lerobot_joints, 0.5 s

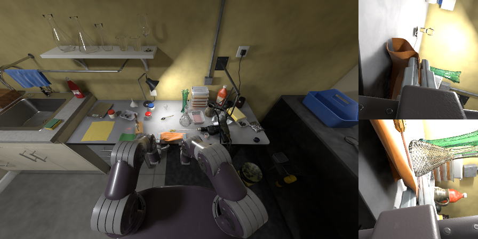R joints -26 74 45 57 26 -75 -92, 578 -43 860, 98 0 -19, 19 0 98, 7. L joints -5 69 53 58 5 -79 90, 580 162 862, 98 0 -19, 19 0 98, 7. Torso joints 807. Base. Head 0 48. Camera 22 1 1685, 67 0 -74, 0 -100 0
{"right_j1.pos": -25.9, "right_j2.pos": 73.7, "right_j3.pos": 44.5, "right_j4.pos": 57.4, "right_j5.pos": 26.1, "right_j6.pos": -75.0, "right_j7.pos": -91.6, "right_grip.pos": 7, "left_j1.pos": -5.3, "left_j2.pos": 68.9, "left_j3.pos": 53.2, "left_j4.pos": 57.6, "left_j5.pos": 5.4, "left_j6.pos": -78.8, "left_j7.pos": 89.7, "left_grip.pos": 7, "t1.pos": 807.3, "forward.pos": 0.0, "left.pos": 0.0, "turn_left.pos": 0.0, "pan.pos": -0.1, "tilt.pos": 48.0}

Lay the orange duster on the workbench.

{"right_j1.pos": -28.0, "right_j2.pos": 77.8, "right_j3.pos": 45.6, "right_j4.pos": 55.7, "right_j5.pos": 27.9, "right_j6.pos": -78.8, "right_j7.pos": -90.2, "right_grip.pos": 7, "left_j1.pos": -5.7, "left_j2.pos": 73.6, "left_j3.pos": 54.4, "left_j4.pos": 55.3, "left_j5.pos": 5.8, "left_j6.pos": -83.2, "left_j7.pos": 90.2, "left_grip.pos": 7, "t1.pos": 807.3, "forward.pos": 0.0, "left.pos": -0.2, "turn_left.pos": 0.0, "pan.pos": -0.2, "tilt.pos": 48.0}
